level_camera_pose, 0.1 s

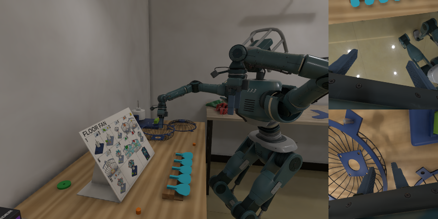R -25 461 1392, -5 96 -26, 19 27 95, 36. L 275 176 759, 0 100 1, 50 0 86, 110. Base. Camera 507, 0 23 97, 100 0 0
R494615598495596474519527595036 L569544440500600501550500586110 B500500500

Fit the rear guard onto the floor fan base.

R494615598495596474519527595000
